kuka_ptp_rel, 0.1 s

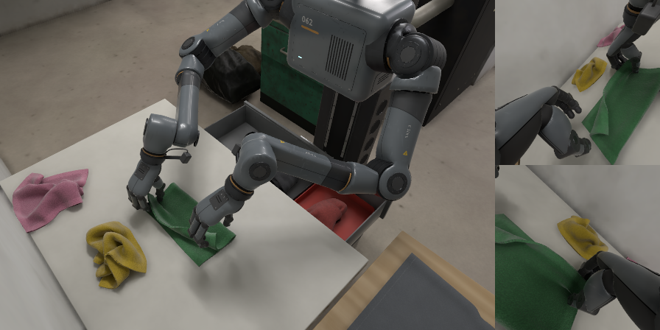R joints 45 38 -54 88 36 -66 49, 657 -119 147, -12 -1 -99, 99 10 -12, 16, tips 17 30 124, 25 63 125, 6 63 125, -14 62 121. L joints 29 24 -29 105 22 -80 26, 616 98 224, 1 0 -100, -96 29 -1, 50, tips 17 -14 123, 27 -80 125, 6 -80 124, -16 -80 121. Torso joints 637. Base. Camera 872 490 953, -46 -49 -74, -73 69 0

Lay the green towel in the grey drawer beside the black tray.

R: PTP_REL {A1 0.24, A2 -0.19, A3 0.02, A4 -0.46, A5 0.15, A6 0.08, A7 -0.20}
R: GRIP(20.5)
R: SET_thumb({thumb_x 0.0, thumb_y 3.9, thumb_z -0.6})
R: SET_index({index_x -0.7, index_y -3.4, index_z -0.1})
R: SET_middle({middle_x 0.0, middle_y -3.3, middle_z 0.1})
R: SET_ring({ring_x 0.8, ring_y -4.3, ring_z 0.0})
L: GRIP(50.2)
